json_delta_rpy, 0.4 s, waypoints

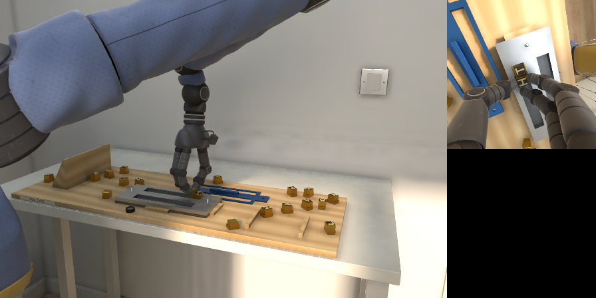R 669 -180 58, -17 -3 -98, -94 29 16, 9, tips 0 -18 176, 15 19 178, -15 7 177. Base. Camera -232 -723 447, 87 42 -26, 44 -90 1

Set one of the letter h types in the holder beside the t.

{"arm": {"position": {"x": -3.6, "y": -1.8, "z": -2.0}, "rotation": {"roll": 0.7, "pitch": -6.0, "yaw": -0.1}, "grip": 0.00, "thumb": {"thumb_x": 0.0, "thumb_y": 3.3, "thumb_z": -1.1}, "index": {"index_x": 0.0, "index_y": -5.5, "index_z": -1.9}, "middle": {"middle_x": 0.0, "middle_y": -0.3, "middle_z": -0.1}}, "base": {"forward": -0.4, "left": 0.4, "turn_left": 0.0}}
